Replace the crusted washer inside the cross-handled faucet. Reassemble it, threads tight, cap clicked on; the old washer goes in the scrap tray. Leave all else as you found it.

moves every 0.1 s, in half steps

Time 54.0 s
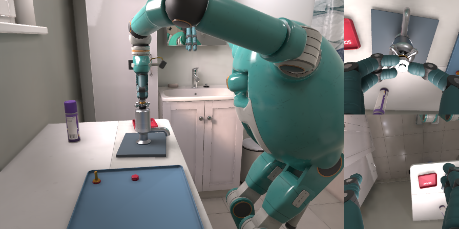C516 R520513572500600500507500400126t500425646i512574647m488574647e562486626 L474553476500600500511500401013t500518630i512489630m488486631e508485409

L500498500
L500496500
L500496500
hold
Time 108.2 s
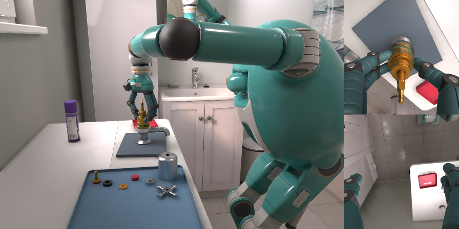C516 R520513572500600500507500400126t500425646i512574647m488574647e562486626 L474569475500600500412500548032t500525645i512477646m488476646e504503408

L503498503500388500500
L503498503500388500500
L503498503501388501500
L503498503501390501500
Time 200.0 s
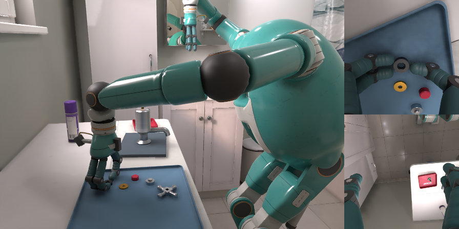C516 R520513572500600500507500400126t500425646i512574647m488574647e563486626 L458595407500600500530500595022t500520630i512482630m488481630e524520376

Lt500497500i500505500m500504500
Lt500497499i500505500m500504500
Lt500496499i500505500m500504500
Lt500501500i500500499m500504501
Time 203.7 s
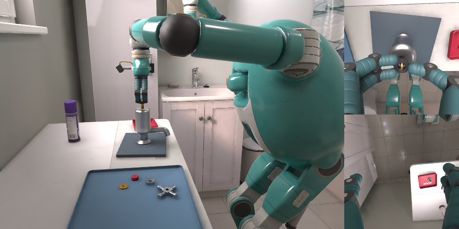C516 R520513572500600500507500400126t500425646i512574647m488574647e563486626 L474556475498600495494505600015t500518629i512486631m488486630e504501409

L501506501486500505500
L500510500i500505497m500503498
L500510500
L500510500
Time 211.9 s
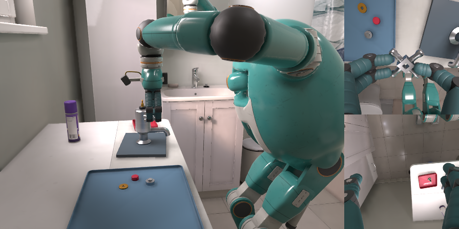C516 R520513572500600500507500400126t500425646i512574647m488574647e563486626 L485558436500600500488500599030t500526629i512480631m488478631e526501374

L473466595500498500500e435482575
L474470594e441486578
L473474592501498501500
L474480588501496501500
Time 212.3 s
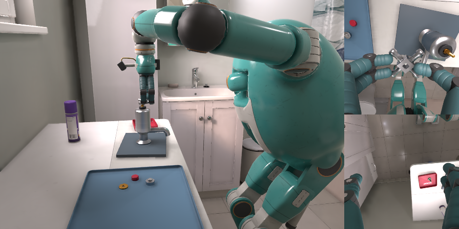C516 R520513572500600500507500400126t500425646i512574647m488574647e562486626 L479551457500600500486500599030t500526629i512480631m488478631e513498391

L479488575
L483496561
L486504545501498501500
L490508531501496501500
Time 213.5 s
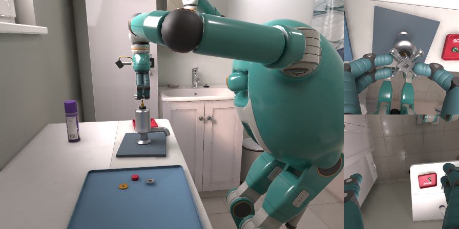C516 R520513572500600500507500400126t500425646i512574647m488574647e562486626 L474552474500600500482500598030t500526630i512480631m488478631e506499406

L503504500500508500500
L503506500500506500500
L500508500
L500510500
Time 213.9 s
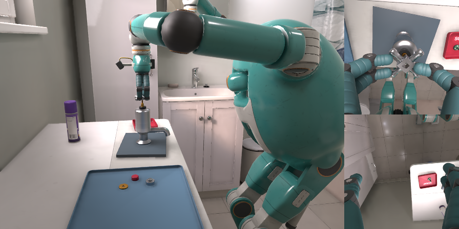C516 R520513572500600500507500400126t500425646i512574647m488574647e562486626 L475553474500600500486500599030t500526630i512480631m488478631e506500406

L500510500
L500510500
L500510500
L500508500
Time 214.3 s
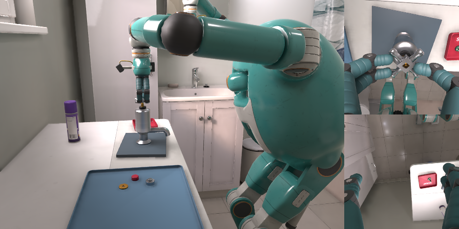C516 R520513572500600500507500400126t500425646i512574647m488574647e562486626 L475556474500600500486500599030t500526630i512480631m488478631e505501406

L500508500
L500508500
L500508500
L500510500m500509495
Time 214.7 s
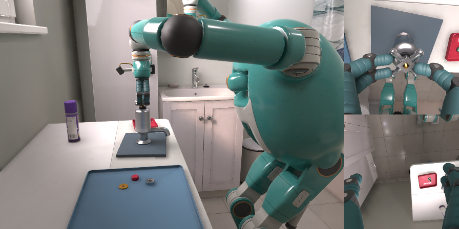C516 R520513572500600500507500400126t500425646i512574647m488574647e562486626 L475557474500600500486500599030t500526630i512480631m488478631e505502406

L500510500t500494498i500505498m500507496
Lt500498499i500502499m500502499
Lt500501500i500499500m500499500
Lt500502500i500498500m500498500
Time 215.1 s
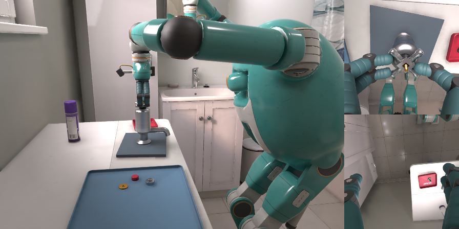C516 R520513572500600500507500400126t500425646i512574647m488574647e562486626 L475559474500600500486500599031t500526630i512479631m488477631e505503406

Lt500503500i500496500m500497500
Lt500505500i500495500m500495500
Lt500506500i500491500m500493500
Lt500503500
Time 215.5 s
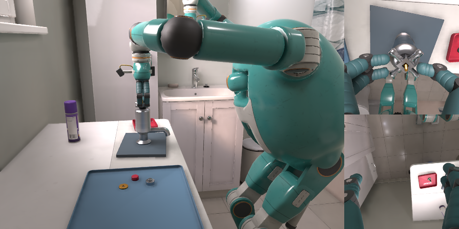C516 R520513572500600500507500400126t500425646i512574647m488574647e562486626 L475559474500600500486500599042t500531630i512474631m488472631e505503406

Li500496499
Lm500499499
Lt500499500
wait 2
L500488500
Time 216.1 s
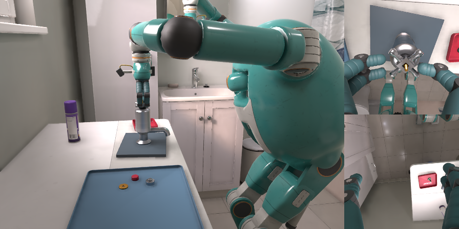C516 R520513572500600500507500400126t500425646i512574647m488574647e562486626 L475559474500600500486500599045t500532630i512470630m488469630e505503406

L500474500
L500464497500496500500
L500462492500490500500t500494500i500504500m500504500
L498470477500484500500t500493500i500505500m500505500
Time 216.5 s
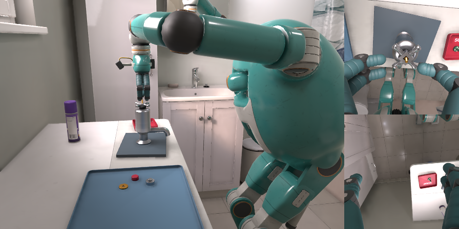C516 R520513572500600500507500400126t500425646i512574647m488574647e562486626 L475552473500600500483500598043t500531630i512470630m488470630e506499405

L496484463500480500500i500505500m500505500
L496498445500478500500t500501499i500500501m500500501
L495512429500478500500t500500499i500501500m500501500
L493524418500478500500i500502500m500503500
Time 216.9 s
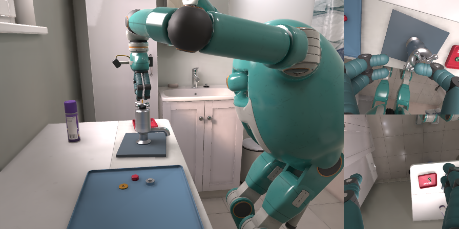C516 R520513572500600500507500400126t500425646i512574647m488574647e563486626 L474551461500600500467500594036t500527629i512474631m488473631e510499396

L492534410500478500500i500503499m500502499e534508439
L493540409499478499500t500496498i500505498m500505498
L493544409500478500500t500499500i500501500m500501500
L492548410500480500500t500497499i500502499m500503499
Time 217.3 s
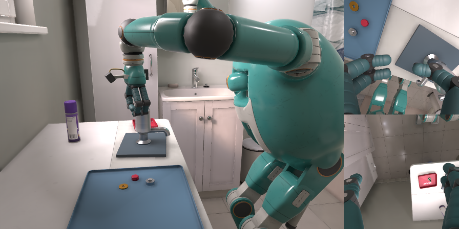C516 R520513572500600500507500400126t500425646i512574647m488574647e563486626 L472559442500600500452500588030t500524628i512478630m488477630e518502382

L492552410500480500500t500501501i500499501m500499501
L491554413500478500500
L493556418500478500500t500501501
L493560420500480500500
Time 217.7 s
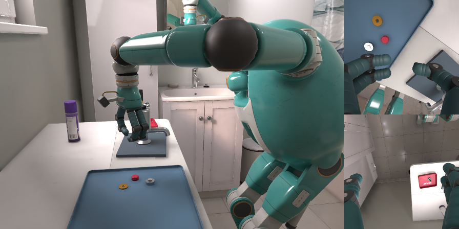C516 R520513572500600500507500400126t500425646i512574647m488574647e563486626 L470571422500600501438500579031t500525629i512477630m488477630e526506373

L492562423500480500500
L495560435499478501500
L495558447499478501500
L496550463500478500500e506512495
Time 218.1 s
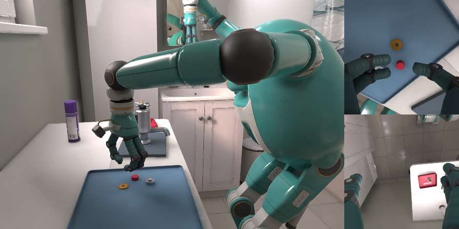C516 R520513572500600500507500400126t500425646i512574647m488574647e563486626 L469583409500600500428500569031t500525629i512477630m488477630e531511368

L497542476500478500500
L498530486500478500500
L500522494500480500500
L499510499
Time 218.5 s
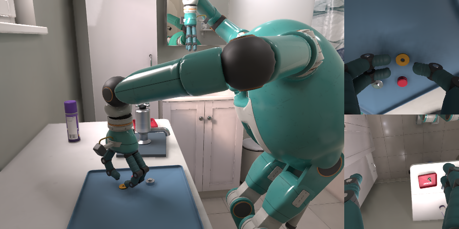C516 R520513572500600500507500400126t500425646i512574647m488574647e562486626 L469592404500600500416500555031t500525629i512477630m488477630e532514368

L500504500500496500500
hold
hold
L500506500
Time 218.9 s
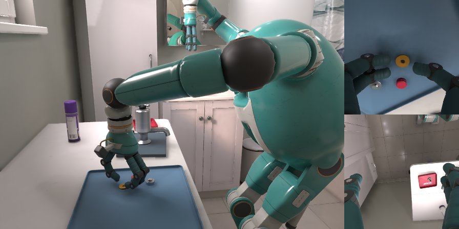C516 R520513572500600500507500400126t500425646i512574647m488574647e562486626 L469592404500600500415500553031t500525629i512477630m488477630e532514368

L499514501t500495500i500504500m500504500
L500514500t500494500i500505500m500505500
L500510500i500505500m500505500
L500506500i500505500m500505500
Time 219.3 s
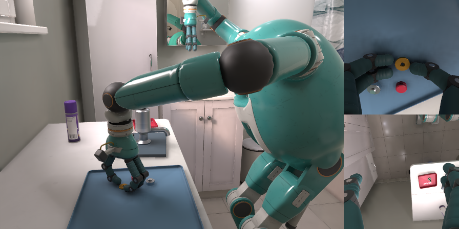C516 R520513572500600500507500400126t500425646i512574647m488574647e562486626 L469595404500600500415500553022t500520629i512481630m488481630e531515368

Lt500498500i500505500m500505500
Lt500498500i500505500m500505500
Lt500497500i500505500m500505500
Lt500499500i500502500m500505500
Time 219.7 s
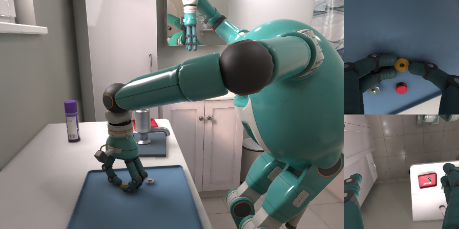C516 R520513572500600500507500400126t500425646i512574647m488574647e562486626 L469595404500600500415500553015t500518630i512486631m488486630e531515368

Lt500501500i500500499m500505500
Lt500499499i500502499m500500499
Lt500496498i500503498m500501498
L500498500t500497498i500502499m500500499
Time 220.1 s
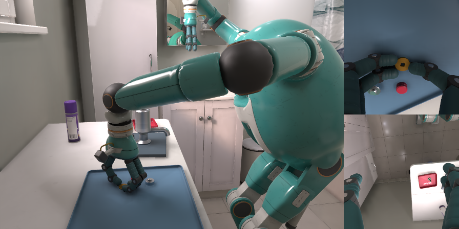C516 R520513572500600500507500400126t500425646i512574647m488574647e562486626 L469595404500600500415500553014t500518630i512486630m488488630e531515368

L501486501500498500500
L500472506500496500500t500497499i500503499m500502500
L502460517500494500500t500496499i500504499m500502499
L504452531500492500500
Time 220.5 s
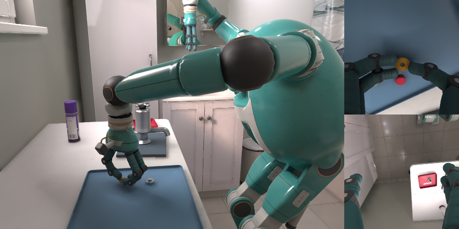C516 R520513572500600500507500400126t500425646i512574647m488574647e562486626 L469590406500600500414500551014t500518630i512486631m488488630e531513368

L503442548499490499500t500495498i500505498m500503498
L504438564499490499500
L506438575500492500500m500503499
L507440582500492500500
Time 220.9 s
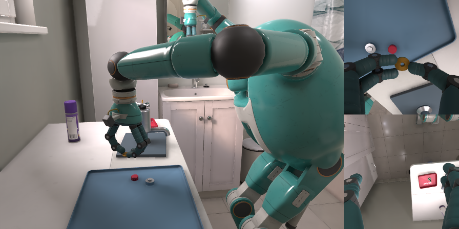C516 R520513572500600500507500400126t500425646i512574647m488574647e562486626 L470577419500600500410500544014t500518630i512486631m488488630e527509372

L507442585500492500500
L506446587500492500500e461474543
L506450589500490500500
L507452591501490499500
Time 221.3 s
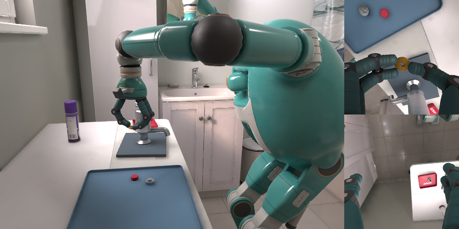C516 R520513572500600500507500400126t500425646i512574647m488574647e562486626 L471566436500600500408500539014t500518630i512486631m488488631e519503381

L508454592501492499500
L507456591500492500500
L507462591500492500500
L507468588501490499500
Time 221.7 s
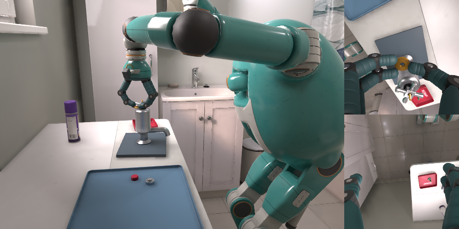C516 R520513572500600500507500400126t500425646i512574647m488574647e562486626 L473556456500600500405500533014t500518630i512486631m488488631e511500394

L505476574500490500500
L504484561500492500500
L503494545500492500500
L503502533500492500500
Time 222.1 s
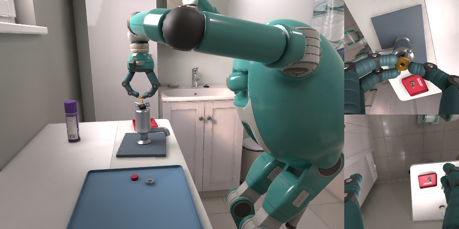C516 R520513572500600500507500400126t500425646i512574647m488574647e562486626 L474551473500600500403500525014t500518630i512486631m488488631e506498405

L502508520501490501500
L501510510501492501500
L500506503500496500500
L500502500
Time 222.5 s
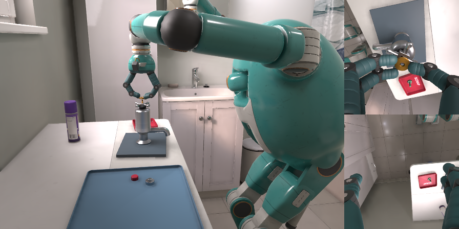C516 R520513572500600500507500400126t500425646i512574647m488574647e562486626 L474553475500600500402500520014t500518630i512486631m488488631e505499408

hold
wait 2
L497502500
L497504500
L499506501
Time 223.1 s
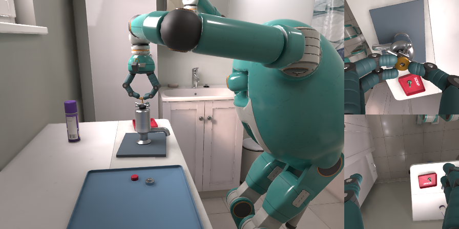C516 R520513572500600500507500400126t500425646i512574647m488574647e563486626 L474553475500600500402500520014t500518630i512486631m488488631e505499408

L500508500
L500508500
L500508500
L500508500
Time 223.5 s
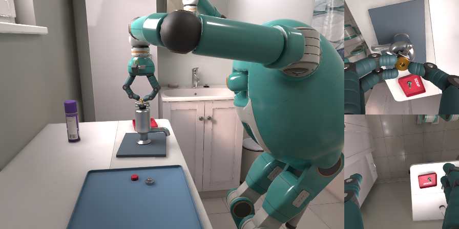C516 R520513572500600500507500400126t500425646i512574647m488574647e563486626 L474555475500600500402500520014t500518630i512486631m488488631e505500408

L500508500
L500508500
L500508500t500497499i500504498m500502499
L500506500t500499499i500501499m500501499
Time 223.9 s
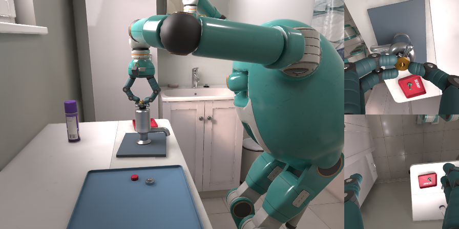C516 R520513572500600500507500400126t500425646i512574647m488574647e563486626 L474556475500600500402500520014t500518630i512486631m488488631e505501408

Lt500501500i500499500m500499500
Lt500502500i500497500m500497500
Lt500504500i500496500m500496500
Lt500505500i500495500m500495500
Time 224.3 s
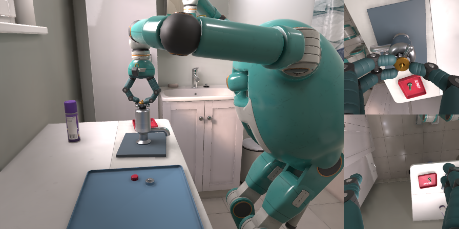C516 R520513572500600500507500400126t500425646i512574647m488574647e563486626 L474557475500600500402500520018t500520630i512484631m488486630e505501408

Lt500506500i500493500m500490500
Lt500504500m500492500
Lt500502500
hold
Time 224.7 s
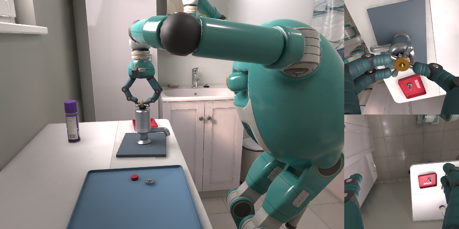C516 R520513572500600500507500400126t500425646i512574647m488574647e563486626 L474557475500600500402500520031t500525630i512477631m488477631e505501408

hold
hold
Lt500499500
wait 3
L500488500
L501476499500498500500
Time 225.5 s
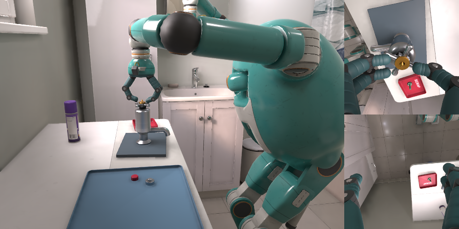C516 R520513572500600500507500400126t500425646i512574647m488574647e562486626 L474555475500600500402500520031t500524630i512477631m488477631e505500408

L502474493500494500500
L502482485500492500500
L506494468500490500500e513490469
L509506451500488500500e518494457
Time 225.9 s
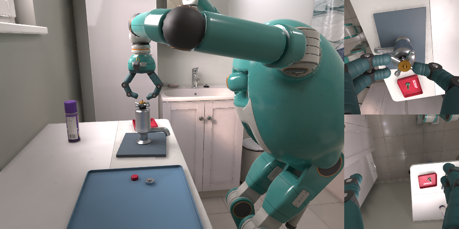C516 R520513572500600500507500400126t500425646i512574647m488574647e562486626 L475552470500600500401500513031t500524630i512477631m488477631e506498404

L512518435501488499500
L512528424501488499500
L514536414500488500500
L516542410500490500500
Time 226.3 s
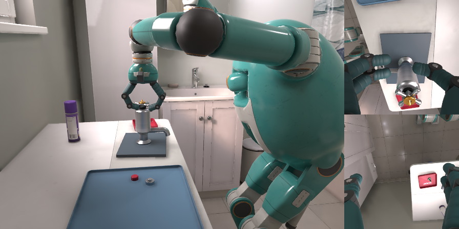C516 R520513572500600500507500400126t500425646i512574647m488574647e562486626 L478559453500600500400500504031t500524630i512477631m488477631e513500390

L517546409499490499500
L516548410499488499500
L514550409500488500500
L514552411500488500500e557508443
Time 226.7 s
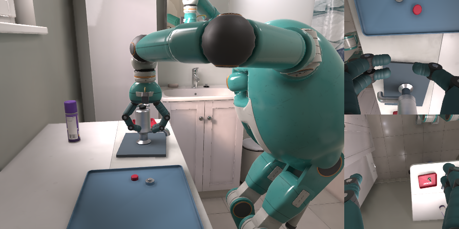C516 R520513572500600500507500400126t500425646i512574647m488574647e562486626 L482570433500600500400500495031t500524630i512477631m488477631e525504375

L516554413500488500500
L514554417500488500500
L514552426500490500500
L510550437500490500500
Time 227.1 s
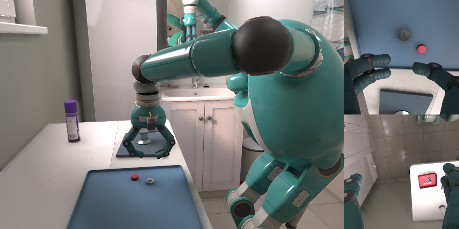C516 R520513572500600500507500400126t500425646i512574647m488574647e562486626 L484580417500600500401500488031t500524630i512477631m488477631e536506365

L507544451500488500500
L506536465499488501500
L504528480500488500500
L502520490500490500500
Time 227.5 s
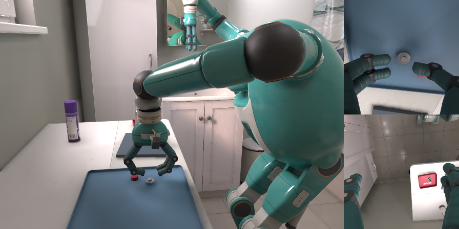C516 R520513572500600500507500400126t500425646i512574647m488574647e562486626 L486589408500600501402500478031t500524630i512477631m488477631e540509362

L500510497500494500500
L500502500
hold
hold
L497510500
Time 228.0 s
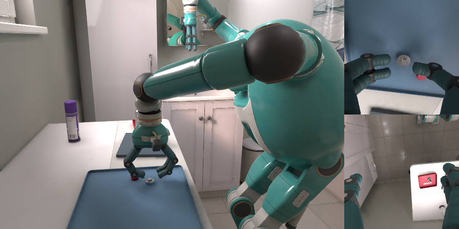C516 R520513572500600500507500400126t500425646i512574647m488574647e562486626 L486590408500600500403500476031t500524630i512477631m488477631e540509362

L497520500t500496500i500505500m500504500
L497520500t500495500m500505500
L500514500i500505500m500505500
L500508500t500497500i500505500m500505500
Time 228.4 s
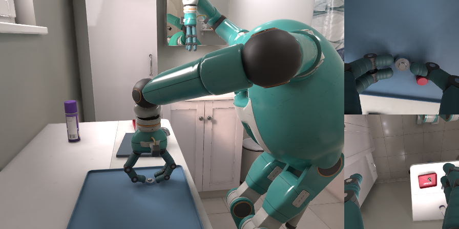C516 R520513572500600500507500400126t500425646i512574647m488574647e562486626 L485594408500600500403500477022t500520630i512481631m488481631e540511363

Lt500497500i500505500m500505500
Lt500502500i500505500m500505500
Li500505500m500505500
Li500505500m500505500
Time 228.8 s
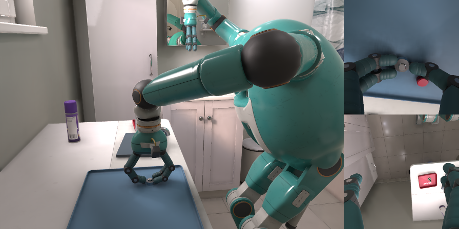C516 R520513572500600500507500400126t500425646i512574647m488574647e562486626 L485594408500600500403500477017t500520630i512486631m488486631e539511363

Li500505500m500505500
Li500506500m500505500
Li500506500m500499500
L500498500500498500500t500493498i500502498m500502499
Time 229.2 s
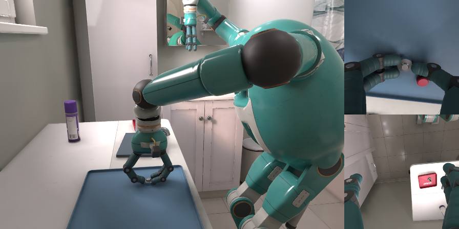C516 R520513572500600500507500400126t500425646i512574647m488574647e562486626 L485594408500600500403500477015t500523630i512492632m488490631e539511363

L501488501500490500500t500489496i500503496m500504497
L500474506500482500500t500491497i500502497m500504498
L498460515500474500500t500492496i500505497m500506497
L496450528500468500500i500506496m500507496e488476508
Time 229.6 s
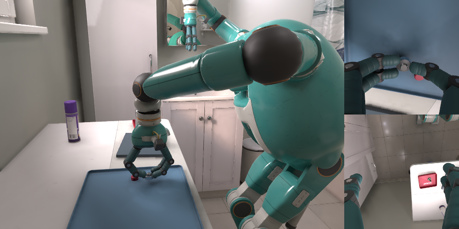C516 R520513572500600500507500400126t500425646i512574647m488574647e562486626 L485589410500600500407500464014t500520631i512490631m488488631e540509363

Re503498500 L492438545499464499500t500492495
L489432559499464499500
L488432570500464500500
L489436577500464500500t500491495
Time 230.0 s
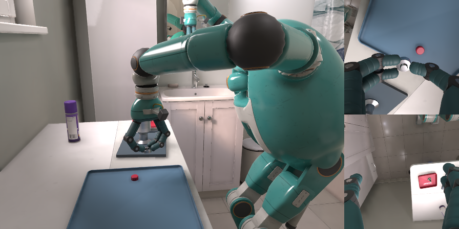C516 R520513572500600500507500400126t500425646i512574647m488574647e563486626 L483575422500600500420500440014t500520630i512490631m488488631e533504368

L486436580500464500500
L485440584500464500500m500508496
L486444586501464499500
L484446587501464499500i500507496
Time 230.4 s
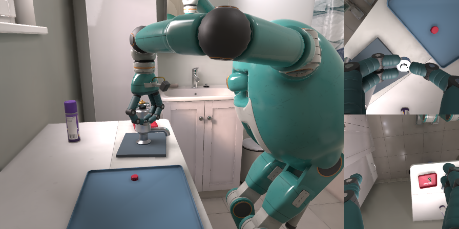C516 R520513572500600500507500400126t500425646i512574647m488574647e563486626 L480561440500600500439500421014t500520630i512490631m488488631e522501378

L486448589500464500500t500490495
L484452590500464500500
L486460589500464500500
L486468583500464500500t500490494m500509495
